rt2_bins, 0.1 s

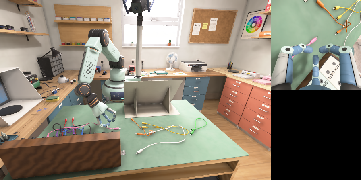R 520 -45 880, 6 54 -84, 90 33 27, 20, tips 0 -18 133, 16 9 132, -16 8 133. Base. Camera 1138 15 1339, -92 13 -38, 13 99 1

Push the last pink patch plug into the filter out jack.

0 128 129 124 129 129 129 219 128 128 128 128 128 128 128 128 128 128 128 128
